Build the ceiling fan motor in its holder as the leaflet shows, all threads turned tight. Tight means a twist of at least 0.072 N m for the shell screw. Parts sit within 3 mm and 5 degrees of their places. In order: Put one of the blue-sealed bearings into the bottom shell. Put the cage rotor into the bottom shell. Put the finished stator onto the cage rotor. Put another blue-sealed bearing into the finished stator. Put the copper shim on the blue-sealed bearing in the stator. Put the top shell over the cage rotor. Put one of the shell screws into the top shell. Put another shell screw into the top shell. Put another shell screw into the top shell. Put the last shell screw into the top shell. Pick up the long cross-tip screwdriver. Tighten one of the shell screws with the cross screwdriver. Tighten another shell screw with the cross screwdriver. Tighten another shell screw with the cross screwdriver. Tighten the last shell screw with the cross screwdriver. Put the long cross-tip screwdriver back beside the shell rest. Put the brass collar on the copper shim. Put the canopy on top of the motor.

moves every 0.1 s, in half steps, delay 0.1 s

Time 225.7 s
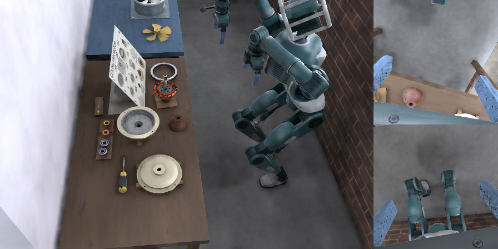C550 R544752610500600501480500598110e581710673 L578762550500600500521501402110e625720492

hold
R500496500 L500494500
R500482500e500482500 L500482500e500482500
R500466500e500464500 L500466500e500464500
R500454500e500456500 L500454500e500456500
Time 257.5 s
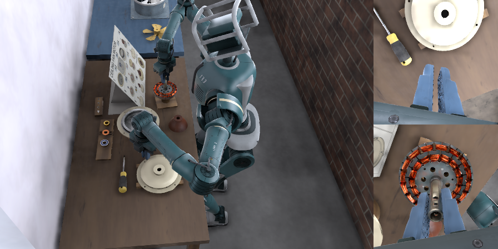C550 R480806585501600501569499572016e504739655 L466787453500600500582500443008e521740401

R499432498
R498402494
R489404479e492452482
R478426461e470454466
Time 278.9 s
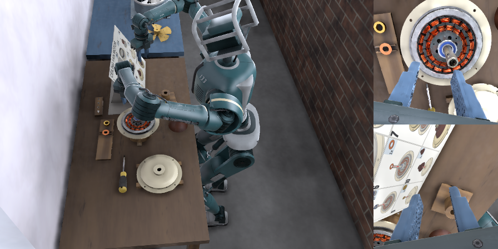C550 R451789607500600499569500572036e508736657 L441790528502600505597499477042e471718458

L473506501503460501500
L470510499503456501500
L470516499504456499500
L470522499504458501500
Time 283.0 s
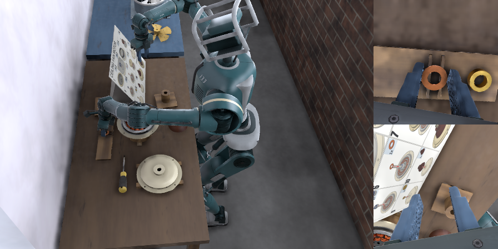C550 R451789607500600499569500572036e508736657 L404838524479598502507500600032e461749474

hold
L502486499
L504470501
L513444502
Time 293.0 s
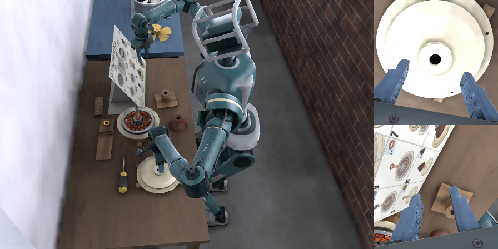C550 R451789607500600499569500572036e508736657 L478821466500600501473499596068e514747402

L498514501
L497530499498500501500e489512504
L497536499e490516501
L498536501e489512504
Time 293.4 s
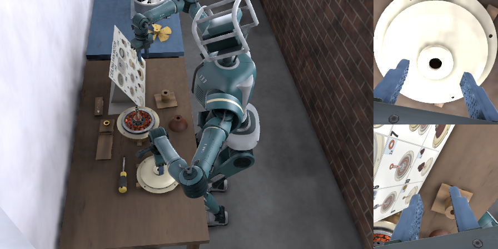C550 R451789607500600499569500572036e508736657 L478826466500600500473500596068e513748403

L500532500
L500526500
L500514500
hold
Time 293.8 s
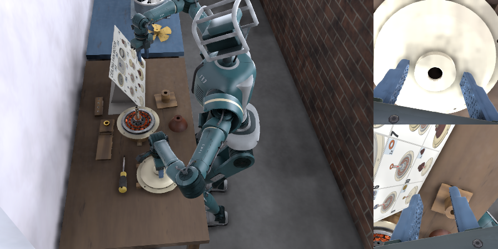C550 R451789607500600499569500572036e508736657 L478832466500600499473500596068e511750403

L500500500
hold
L500500500500500500460
L500500500500500500460
L500500500500500500460
L500500500500500500460
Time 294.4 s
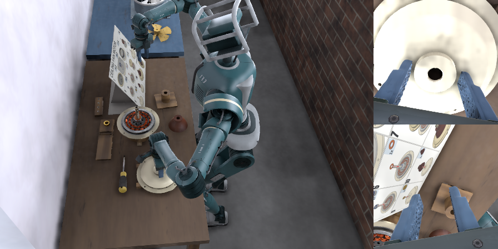C550 R451789607500600499569500572036e508736657 L478832466500600500473500596057e510751403

L500500500500500500490
L500500500500500500490
L500500500500500500490
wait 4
L499486503
L497466505
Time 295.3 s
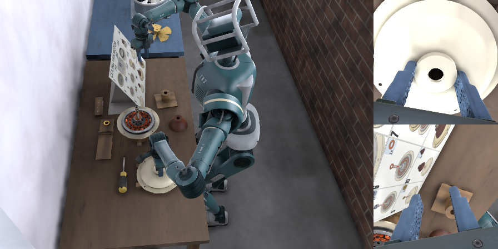C550 R451789607500600499569500572036e508736657 L478832466500600499473500596051e510751403

L489440518
L484418535
L477412552e451458525
L472414562e437450538
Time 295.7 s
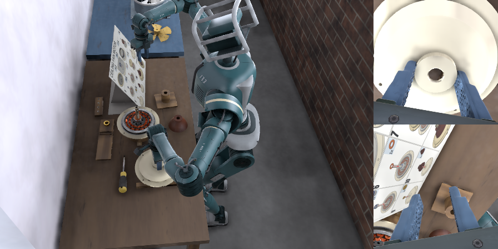C550 R451789607500600500569500572036e508736657 L475820470500600500473500596051e508747405

L469416565e434450548
L469418565e441450550
L467418566e446450554
L468418568e452448558
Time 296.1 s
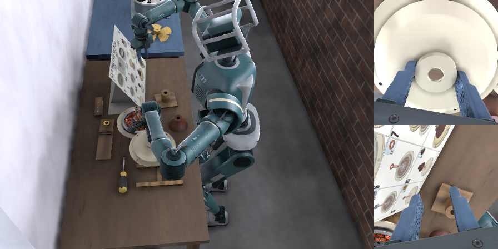C550 R451789607500600500569500572036e508736657 L469802484500600499472501596051e494736414

L466426573
L464438580
L460460587500500500500
L454482596
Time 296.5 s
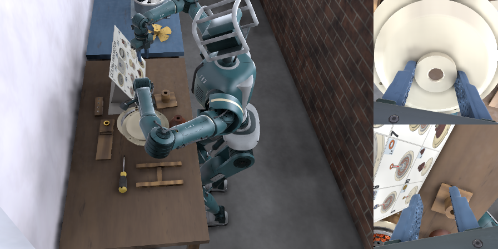C550 R451789607500600500569500572036e508736657 L461786501500600500472500596051e483726429

L453498598
L458506594
L467526572
L478544548
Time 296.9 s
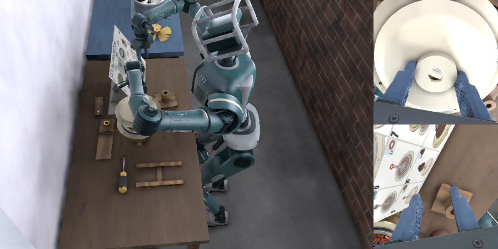C550 R451789607500600500569500572036e508736657 L451784522500600499472501596051e471724449

L488546521
L494536506
L498520501
hold
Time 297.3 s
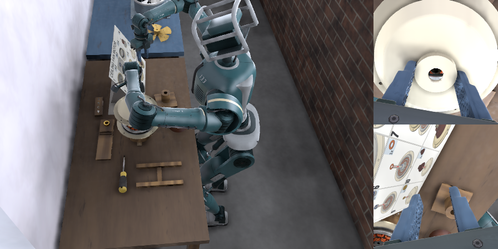C550 R451789607500600499569500572036e508736657 L448793528500600499472501596051e467728456

hold
hold
L502498499501500497500
L504502501
L504506501501498497500e500498500
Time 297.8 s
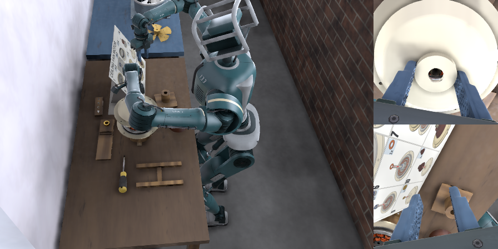C550 R451789607500600499569500572036e508736657 L448795528500600500472500596051e467729456

L504508501
L503506501
L502508499
L500508500
